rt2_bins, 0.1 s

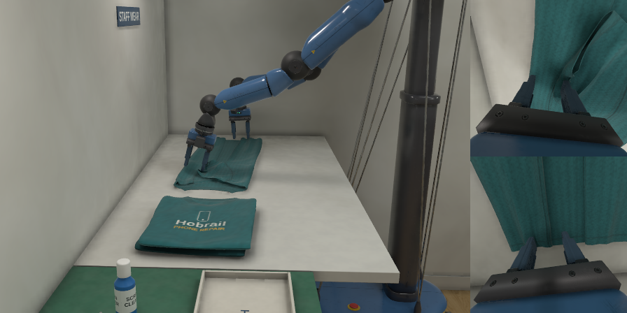R 558 -305 33, -7 0 -100, 100 0 -7, 52. L 686 185 39, 26 1 -97, -97 0 -26, 52. Base. Camera 390 1894 559, 9 -96 -27, -100 -9 0

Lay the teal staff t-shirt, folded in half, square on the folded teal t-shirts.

0 133 128 129 128 123 128 115 133 126 129 128 122 128 115 128 128 128
